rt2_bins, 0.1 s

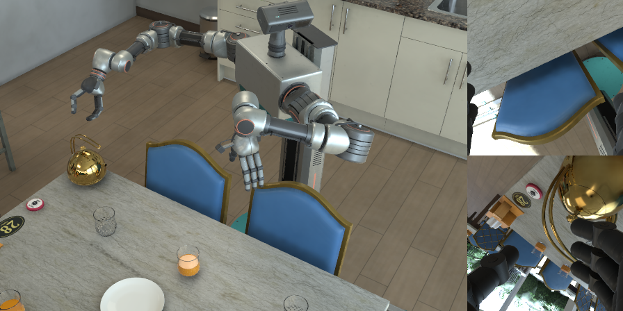R 741 -281 242, 59 46 -66, -80 24 -55, 48, tips 0 -34 145, 23 32 146, 0 32 146, -23 32 146. L 411 435 362, 0 0 -100, 0 -100 0, 126, tips 0 76 145, 23 -74 147, 0 -74 147, -23 -74 147. Base. Camera 1086 1671 1490, -37 -71 -61, -89 45 2

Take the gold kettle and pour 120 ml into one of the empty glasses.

0 129 129 126 130 124 128 176 128 129 128 128 127 128 128 127 128 128 127 128 128 128 128 128 128 128 0 128 128 128 128 128 128 128 128 128 128 128 128 128 128 128
